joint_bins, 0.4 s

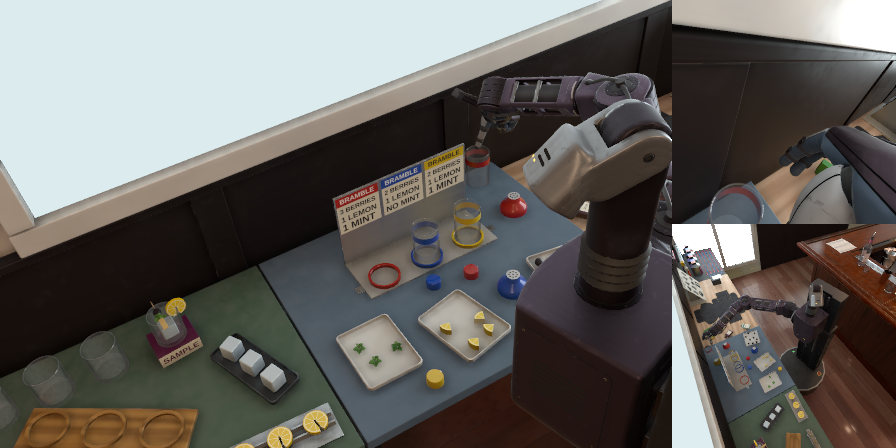R joints 99 58 -116 68 -120 61 -71, 594 -495 149, 31 6 -95, 18 -98 0, 72, tips 12 -3 105, 20 82 106, 5 82 105, -8 34 55, -18 33 50. Torso joints 552. Base. Camera -163 480 966, 63 -44 -64, -66 -74 -14

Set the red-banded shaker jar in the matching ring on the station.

104 106 132 85 137 108 125 228 128 128 128 128 128 128 128 128 128 128 128 128 128 128 128 128 128 128 128
